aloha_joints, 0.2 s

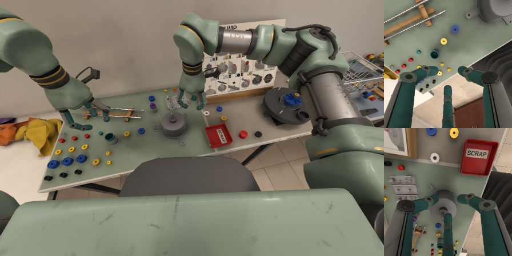R joints 94 16 -87 101 -123 115 59, 457 -18 168, 0 -1 -100, -98 21 0, 43, tips 0 -29 146, 26 15 147, -25 15 146. L joints 108 66 -93 129 -116 119 -64, 360 310 210, -1 1 -100, 5 -100 -1, 45, tips 0 31 147, 26 -15 147, -26 -15 147. Torso joints 396. Base. Camera 95 -1 557, 53 -2 -85, -4 -100 0
[1.878, 1.157, -1.618, 2.248, -2.033, 2.084, -1.125, 0.31, 0.000, 0.031, 0.147, 0.026, -0.015, 0.147, -0.026, -0.015, 0.147, 1.648, 0.286, -1.524, 1.767, -2.154, 2.001, 1.036, 0.30, 0.000, -0.029, 0.146, 0.026, 0.015, 0.147, -0.025, 0.015, 0.146, 0.396, 0.000, 0.000, 0.000]

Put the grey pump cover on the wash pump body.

[1.878, 1.156, -1.617, 2.249, -2.032, 2.084, -1.123, 0.32, 0.000, 0.031, 0.147, 0.026, -0.015, 0.147, -0.026, -0.016, 0.146, 1.644, 0.117, -1.534, 1.660, -2.146, 1.969, 0.983, 0.30, 0.000, -0.030, 0.146, 0.025, 0.014, 0.147, -0.026, 0.014, 0.146, 0.396, 0.000, 0.000, 0.000]
